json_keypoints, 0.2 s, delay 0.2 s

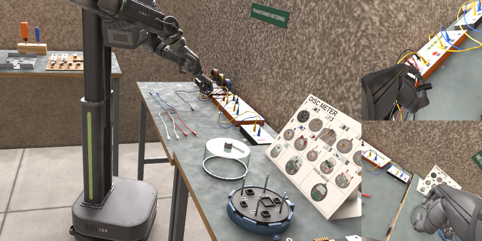R 396 -342 352, 0 0 -100, 98 17 0, 12, tips 14 22 91, 14 57 92, 5 37 62, -8 34 55, -18 33 50. L 437 269 73, 4 -14 -99, -98 -19 -1, 2, tips 14 -28 90, 19 -46 92, 5 -38 52, -8 -36 47, -18 -35 43. Base. Camera 539 -1632 731, -11 91 -40, 98 16 8
{"right": {"points": [395.5, -342.5, 471.8, 380.3, -345.1, 351.7, 411.8, -339.6, 351.9], "thumb": [14.3, 22.1, 90.7], "index": [14.3, 56.7, 91.8], "middle": [5.4, 36.7, 62.2], "ring": [-8.0, 33.6, 55.4], "little": [-17.9, 32.6, 50.0]}, "left": {"points": [432.2, 285.7, 191.6, 426.3, 266.6, 72.8, 447.6, 270.7, 73.0], "thumb": [14.0, -27.8, 90.4], "index": [18.8, -46.4, 92.0], "middle": [5.2, -37.7, 52.5], "ring": [-8.1, -35.7, 47.1], "little": [-18.4, -34.8, 42.6]}, "base": [0.0, 0.0, 0.000]}

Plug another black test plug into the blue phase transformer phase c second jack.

{"right": {"points": [395.7, -342.4, 471.7, 380.5, -345.1, 351.7, 411.8, -339.6, 351.8], "thumb": [14.3, 21.4, 90.6], "index": [14.9, 56.7, 91.7], "middle": [5.4, 36.8, 62.3], "ring": [-8.0, 33.5, 55.4], "little": [-17.8, 32.6, 50.1]}, "left": {"points": [445.0, 288.2, 207.2, 437.8, 301.8, 87.7, 457.8, 300.6, 88.1], "thumb": [15.6, -35.6, 87.3], "index": [17.7, -38.6, 87.7], "middle": [5.2, -37.7, 52.7], "ring": [-8.1, -35.5, 47.1], "little": [-18.2, -34.8, 42.4]}, "base": [0.1, -0.1, 0.000]}
